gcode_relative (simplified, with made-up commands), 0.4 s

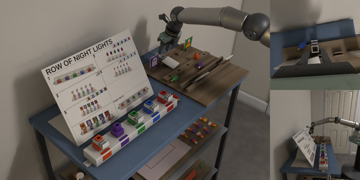R 769 -312 924, 29 -18 -94, -52 -86 0, 40. Base. Camera 493 1015 1703, 24 -76 -61, -95 -30 0

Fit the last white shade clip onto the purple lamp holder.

G91 G1 X3.1 Y-2.5 Z-27.2
